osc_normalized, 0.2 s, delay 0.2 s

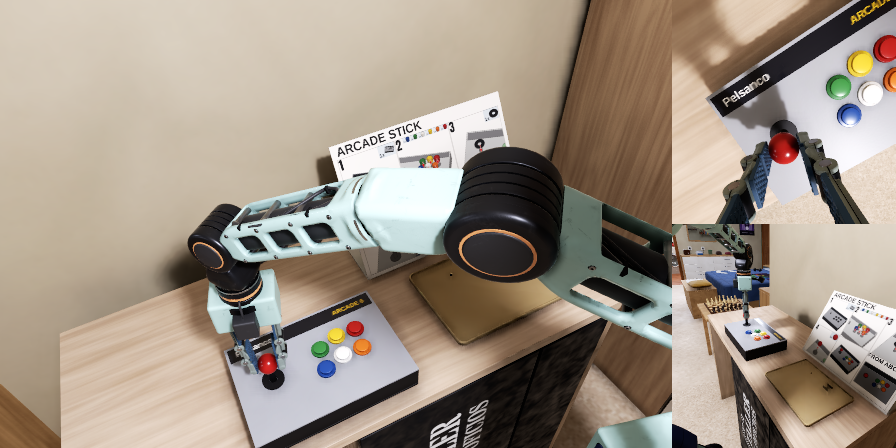R 354 565 122, -1 0 -100, -4 -100 0, 33. Base. Camera -114 461 817, 74 -6 -67, -17 -98 -10

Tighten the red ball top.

[0.001, 0.002, -0.001, 0.000, -0.006, -0.663, 0.64, 0.000, 0.000, 0.000]
